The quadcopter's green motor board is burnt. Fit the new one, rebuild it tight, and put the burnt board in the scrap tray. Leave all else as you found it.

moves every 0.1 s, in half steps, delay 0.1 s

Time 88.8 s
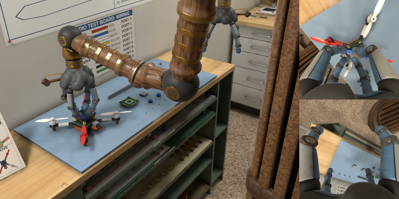C529 R581635619500600500417500444195t500390679i609500679m500609679r391500679e670576565 L432657509500600500405500530031t500525679i525500679m500475679r475501679e520606457

L502520498t500497500i498500500m500503500r503499500
L500518498t500495500i495500500m500505500r505499500
L500514498t500495500m500505500r505500500
Lt500495500i495500500m500506500r506500500
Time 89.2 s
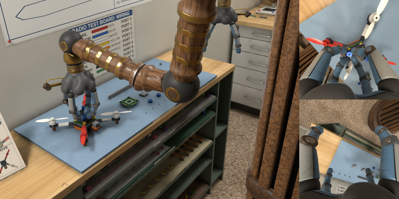C529 R581635619500600500417500444195t500390679i609500679m500609679r391500679e670576565 L432661509501600500405501530024t500522679i523500679m500478679r478500679e520606456

L500502498t500495500i495500500m500506500r506500500
Lt500500499i495500500m500506500r506500500
Lt500501500i495500500m500506500r501500500
Lt500496498i496500498m500505497r505500497
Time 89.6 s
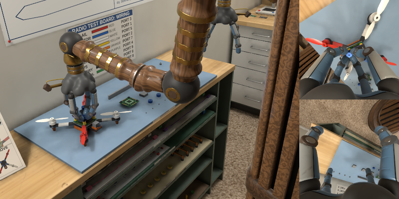C529 R581635619500600500417500444195t500390679i609500679m500609679r391500679e670576565 L432661509500600500405500530017t500520679i519500680m500483680r483500680e520606455

Lt500492497i492500495m500508494r510500494
Lt500489495i488500492m500512492r514500492
hold
L500498496500494500500
L500498496500460500500t500492496r512500493
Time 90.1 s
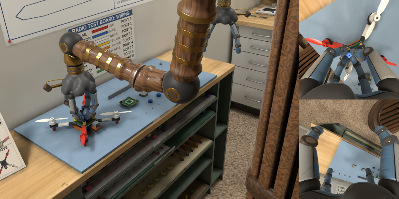C529 R581635619500600500417500444195t500390679i609500679m500609679r391500679e670576565 L432661509500600500405500530014t500518679i518500678m500484679r483500679e520606455

L500498498500422500500e508496523
L500498498500402500500
L500498498500398500500
L498498498500396500500e511490533
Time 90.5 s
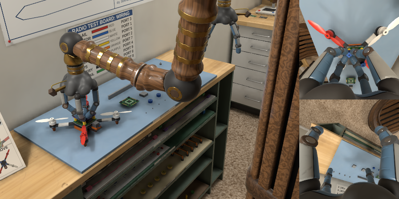C529 R581635619500600500417500444195t500390679i609500679m500609679r391500679e670576565 L432661509500600500404500472014t500518679i518501679m501484679r484499679e522606458

L498498498500396498500m498512493r511502494
L500498498500396498500e516486546
L500498498498394500500
L500498498498392500500e519480554
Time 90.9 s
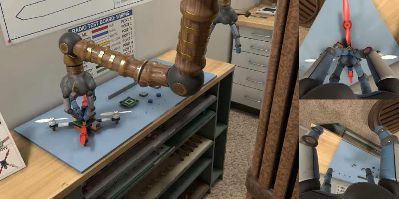C529 R581635619500600500417500444195t500390679i609500679m500609679r391500679e670576565 L431661509500600501444501417014t500518679i518501678m501484679r484499679e525604464

L500498498500392500500
L500498498500392500500e522470568
L498498498498392498500
L500498498498392498500e517460578
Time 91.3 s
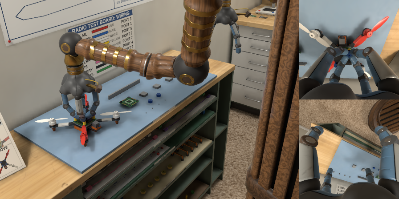C529 R581635619500600500417500444195t500390679i609500679m500609679r391500679e670576565 L431661509500600501523501403014t500518679i518501678m501484679r484500679e530599475

L498498496498392500500
L500498496500392500500e513452576
L500498496500392500500i489499494r511503494
L500498498498392500500
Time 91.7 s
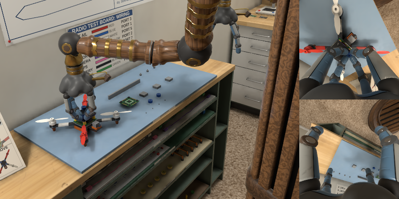C529 R581635619500600500417500444195t500390679i609500679m500609679r391500679e670576565 L431661509501600501592500461014t500518679i518500678m500484679r484500679e534588495

L498498498498392500500
L498498496498392500500e494438568
L498498496498392500500
L498498498498392500500
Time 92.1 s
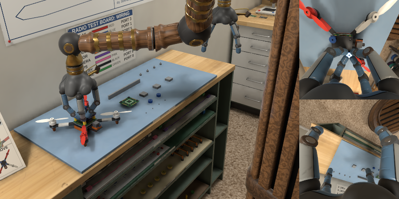C529 R581635619500600500417500444195t500390679i609500679m500609679r391500679e670576565 L432661509501600501591499541014t500518679i518500678m500484679r484500679e534575509

L500498498498392500500
L500498498498392500500e481436550
L498498496500392500500
L498498498500392502500
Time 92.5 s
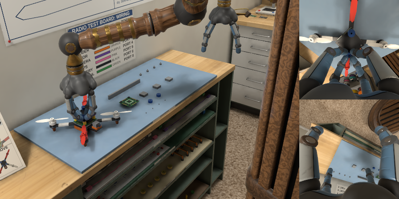C529 R581635619500600500417500444195t500390679i609500679m500609679r391500679e670576565 L432661509501600501542499591014t500518679i518500678m500484679r484500679e531565518

L498496498498394500500
L498498498498396500500
L498498498498398500500
L498498498498398500500e467444527
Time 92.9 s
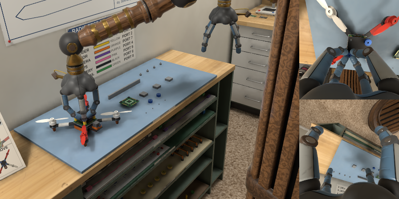C529 R581635619500600500417500444195t500390679i609500679m500609679r391500679e670576565 L432661509500600501454500589014t500518679i518500678m500484679r484500679e525549527

L498498498498398500500
L498496498500396500500
L498498498500396500500
L498498498498410500500t500494497i493500496m499508496r508501496
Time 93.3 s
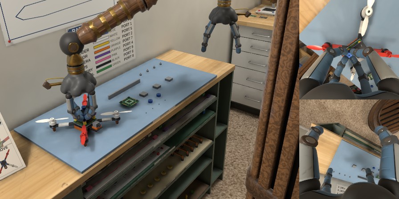C529 R581635619500600500417500444195t500390679i609500679m500609679r391500679e670576565 L432661509500600501408500540014t500518679i518500678m500484679r483500679e520540531

L498496498498446500500t500499499i498500499m500502499r502500499
L498496498500478500500t500501500i501500500m500499500r499500500
Lt500502500i501500500m500499500r498500500
Lt500502500i502500500m500499500r498501500
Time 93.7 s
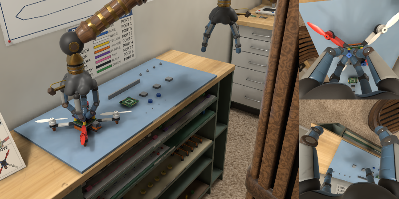C529 R581635619500600500417500444195t500390679i609500679m500609679r391500679e670576565 L432661509500600500400500495018t500519679i519500679m500482679r482500679e516535533

L500498496t500502500i502500500m500498500r498501500
Lt500504500i504500500m500494499r495500500
Lt500503500i503500500
Lm500496500
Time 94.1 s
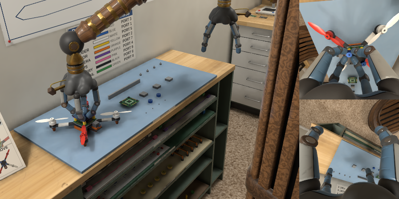C529 R581635619500600500417500444195t500390679i609500679m500609679r391500679e670576565 L432661509500600500400500495026t500523679i523500679m500478678r478500679e516535533

L500500498500502500500
L500500496500532500500
L498500496500574500500e515532489
L498500496500596500500
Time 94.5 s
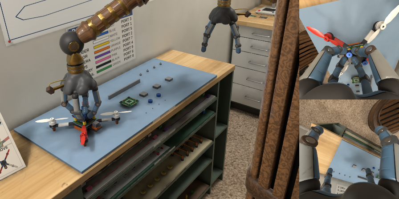C529 R581635619500600500417500444195t500390679i609500679m500609679r391500679e670576565 L432661509500600500401500513028t500524679i523500679m500476679r477500679e517536532

L500500498502602500500
L500500498502604500500
L500500498502604500500e524548478
L498500496502602500500
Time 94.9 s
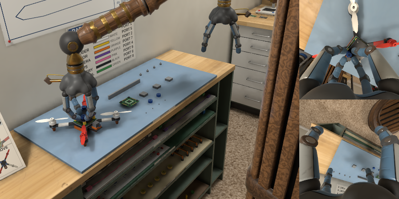C529 R581635619500600500417500444195t500390679i609500679m500609679r391500679e670576565 L432661509500600500439500579028t500524679i523500679m500476679r477500679e524546529

L498500496502602500500
L500500496500604500500
L500500498502606500500
L500500496502606500500
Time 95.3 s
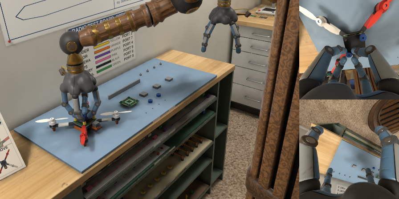C529 R581635619500600500417500444195t500390679i609500679m500609679r391500679e670576565 L432661509500600500513500599028t500524679i523500679m500476679r477500679e530558522

L498500496502608500500e512556459
L498502498502608500500
L498502498502608500500
L498500496502608500500
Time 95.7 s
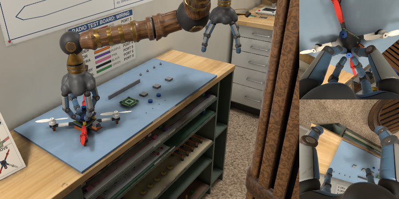C529 R581635619500600500417500444195t500390679i609500679m500609679r391500679e670576565 L432661509500600500587500549028t500524679i523500679m500476679r476500679e535575509

L498500496502608498500e499556444
L500500496500608498500
L500500496502606500500
L498500496502606500500e490550435
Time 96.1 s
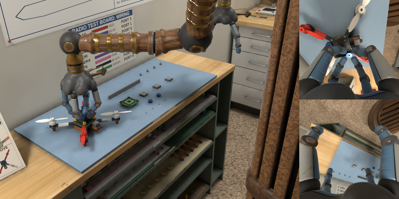C529 R581635619500600500417500444195t500390679i609500679m500609679r391500679e670576565 L432661509500600500595500469028t500524679i523500679m500476679r476500679e535587495

L498500496502608500500
L500502498502608498500
L500502496502608498500e476536433
L498500496502608500500
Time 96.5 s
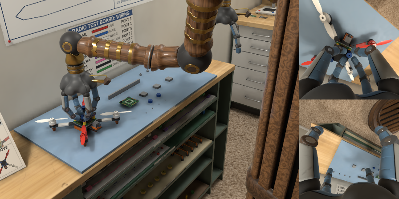C529 R581635619500600500417500444195t500390679i609500679m500609679r391500679e670576565 L432661509500600499551499414028t500524679i523500679m500476679r476500679e533595483

L498498496502608500500e473528441
L498500496502608500500
L498500498502608500500e474518453
L500500496502606498500
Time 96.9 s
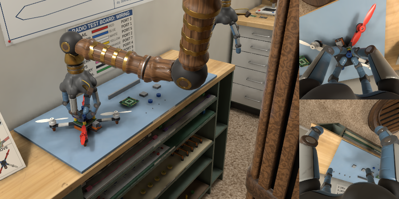C529 R581635619500600500417500444195t500390679i609500679m500609679r391500679e670576565 L432661509500600499461499408028t500524679i523500679m500476679r476500679e526603466

L500500498502604498500
L498500496502602500500e482508474
L498498496502602500500
L500498498502602500500
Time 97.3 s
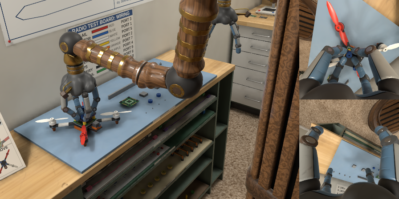C529 R581635619500600500417500444195t500390679i609500679m500609679r391500679e670576565 L432661509500600500411500454028t500524679i523500679m500476679r476500679e523605461

L500500498502600500500e489502487
L498500496502596500500t500497500i498500500m500502500r503500500
L500500498502564500500t500495500i495500500m500505500r505500500
L500500496502526500500t500495500m500505500r506500500
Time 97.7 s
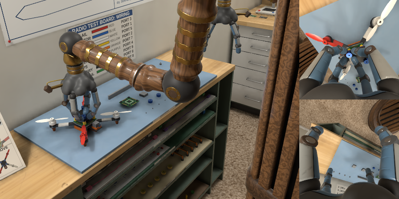C529 R581635619500600500417500444195t500390679i609500679m500609679r391500679e670576565 L432661509501600500403501525026t500522679i523500679m500477679r478500679e520606456

L500498498502508500500t500495500i495500500m500506500r506500500
Lt500499500i495500500m500506500r503500500
Lt500500499i499500500m500503500r501500499
Lt500495497i495500497m500505497r507500496
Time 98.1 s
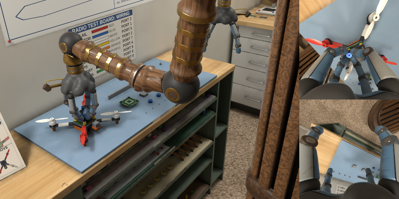C529 R581635619500600500417500444195t500390679i609500679m500609679r391500679e670576565 L432661509501600501405500531019t500520679i519500680m500482680r481500680e520606455

Lt500492496i491500494m500509494r511500494
hold
L498498498500494500500
L500498498500462500500
L500498498500424500500i492501496e508496523
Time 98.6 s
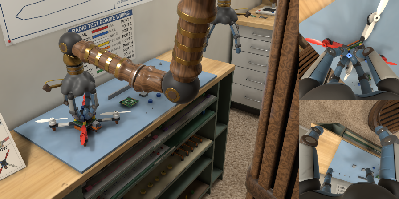C529 R581635619500600500417500444195t500390679i609500679m500609679r391500679e670576565 L432661509501600500404500529017t500518679i518500679m500482679r482500679e520606455

L500498498500406500500i491500496m498509495r510501495
L500498498498402500500t500493497i490499495m497511494r511502494
L500498496498400500500t500492496i488498494m497512494r512503494e511490531
L500498496500398500500
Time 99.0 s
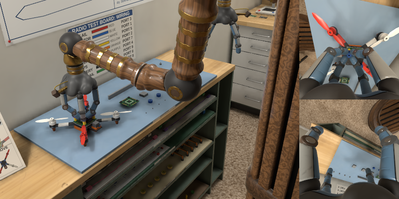C529 R581635619500600500417500444195t500390679i609500679m500609679r391500679e670576565 L431661509500600500410500457015t500517679i518501679m501483678r483499679e523605460

L500498498500396500500i488497494e514488541
L498498498500394498500
L500498498500392498500e519480556
L500498498498392500500
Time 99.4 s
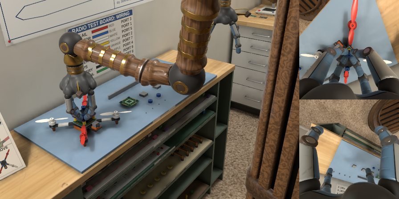C529 R581635619500600500417500444195t500390679i609500679m500609679r391500679e670576565 L431661509500600501459501409015t500517679i518501679m501483679r483499679e525603465

L500498498498392500500e522470566
L500498498500392500500
L500498498500392500500r512504494e519462576
L498498498498392498500
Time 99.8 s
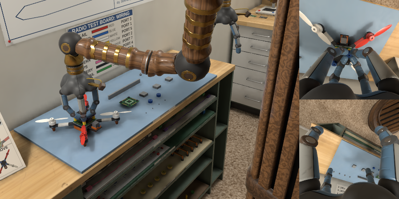C529 R581635619500600500417500444195t500390679i609500679m500609679r391500679e670576565 L431661509500600501539501408015t500517679i517501679m501483679r483499679e531598478

L498498498498392498500
L498498498498392500500e509448575
L500498496498392500500
L500498496498392500500
